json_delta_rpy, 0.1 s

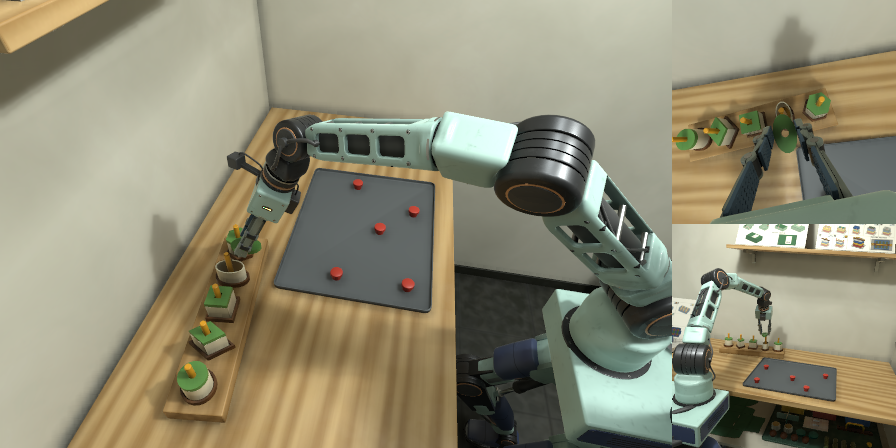R 738 -48 995, 44 6 -89, 13 -99 0, 37. Base. Camera 454 461 1606, 13 -69 -71, -98 -20 1

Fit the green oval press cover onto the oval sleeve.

{"arm": {"position": {"x": 10.2, "y": 1.4, "z": -1.8}, "rotation": {"roll": -0.1, "pitch": 0.2, "yaw": 0.3}, "grip": 0.20}}
